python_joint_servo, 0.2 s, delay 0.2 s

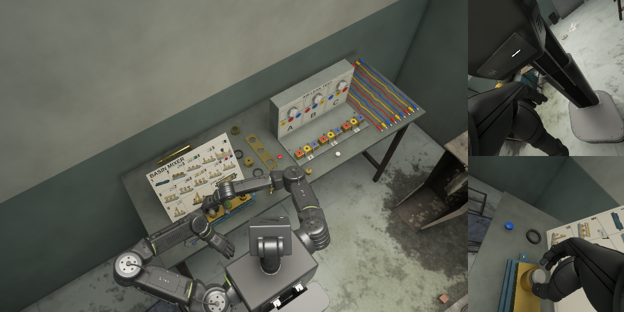R joints 65 27 -82 99 59 -56 16, 492 27 89, -2 -3 -100, 53 85 -4, 30, tips 13 17 104, 20 60 105, 5 61 106, -8 35 49, -18 33 46. L joints 116 44 -119 133 136 -62 -86, 263 100 219, 1 0 -100, 89 45 1, 78, tips 12 7 104, 18 -82 106, 4 -85 105, -10 -85 102, -24 -85 87. Torso joints 790. Base. Camera -209 191 1692, 48 -22 -85, -53 -85 -8
right.servo_j([1.138, 0.468, -1.435, 1.730, 1.028, -0.976, 0.274])
right.gripper.move(0.030)
right.move_thumb(0.013, 0.017, 0.104)
right.move_index(0.020, 0.060, 0.105)
right.move_middle(0.005, 0.061, 0.106)
right.move_ring(-0.008, 0.035, 0.049)
right.move_little(-0.018, 0.033, 0.046)
left.servo_j([2.023, 0.764, -2.068, 2.329, 2.375, -1.077, -1.497])
left.gripper.move(0.078)
left.move_thumb(0.012, 0.007, 0.104)
left.move_index(0.018, -0.082, 0.106)
left.move_middle(0.004, -0.085, 0.105)
left.move_ring(-0.010, -0.085, 0.102)
left.move_little(-0.024, -0.085, 0.087)
torso.move(0.790)
base.move(0.000, 0.000, 0.000)

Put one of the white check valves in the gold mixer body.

right.servo_j([1.146, 0.463, -1.434, 1.727, 1.039, -0.990, 0.273])
right.gripper.move(0.029)
right.move_thumb(0.013, 0.020, 0.104)
right.move_middle(0.005, 0.059, 0.106)
right.move_ring(-0.008, 0.034, 0.054)
right.move_little(-0.018, 0.033, 0.049)
left.move_index(0.018, -0.085, 0.105)
left.move_little(-0.023, -0.085, 0.088)
